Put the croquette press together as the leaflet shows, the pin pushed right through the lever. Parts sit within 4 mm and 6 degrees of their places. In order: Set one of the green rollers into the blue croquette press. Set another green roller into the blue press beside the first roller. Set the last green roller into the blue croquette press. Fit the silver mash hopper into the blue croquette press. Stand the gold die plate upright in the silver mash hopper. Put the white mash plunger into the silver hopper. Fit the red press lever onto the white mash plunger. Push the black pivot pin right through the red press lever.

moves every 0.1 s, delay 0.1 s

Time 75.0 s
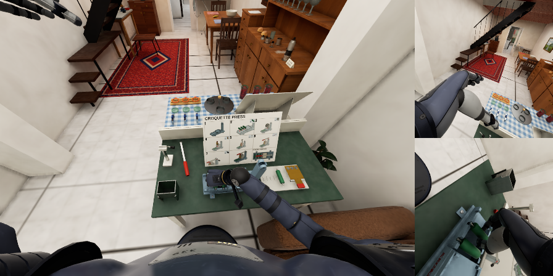C552 R512676316510590543401514493008t515531624i515563625m507545563r490543556l478541551e588628246 L431515341546565560571513431096t515512623i521394624m504394625r487393622l472396602e374547277 E499552

R500505500
R500504500
hold
R500501499
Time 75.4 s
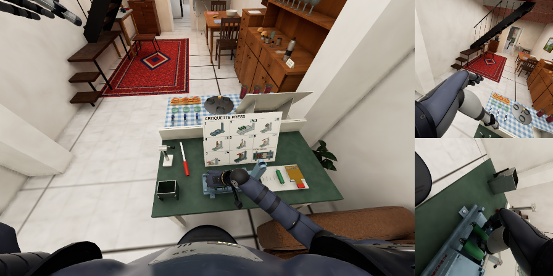C552 R512678317510590543401514493008t515531624i515564625m507545563r490543556l478541551e588629246 L431515341546565560571513431096t515512623i521394624m504394625r487393622l472396602e374547277 E499552

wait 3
Rt500503499i500496499
Rt500501500i500499500
Rt500499500i500502500
Rt500498500i500502500
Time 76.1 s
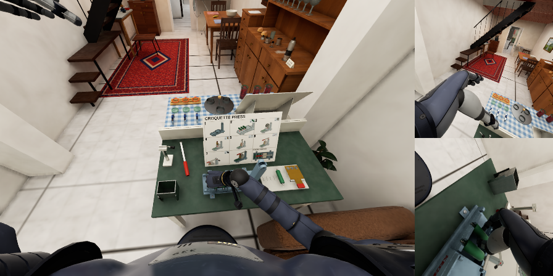C552 R512679316510590543401514493010t515530624i515565625m507545563r490543556l478541551e588629246 L431515341546565560571513431096t515512623i521394624m504394625r487393622l472396602e374547277 E499552

Rt500499500
hold
Rt500498500m500500502r500499502l500499502
Ri500501500m500497505r500498506l500498505
Rm500499507r500500505
Rm500500504r500500502
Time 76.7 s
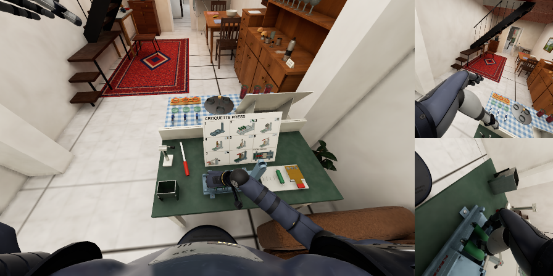C552 R512679316510590543401514493012t514528624i515566625m507544566r490541559l478540554e588629246 L431515341546565560571513431096t515512623i521394624m504394625r487393622l472396602e374547277 E499552

Rm500500502r500500502l501500502
R500498500t501499500i500501500m500500502
R499494500r500500502l500500502
R499486500m500500502r500500502l500500502e499500500
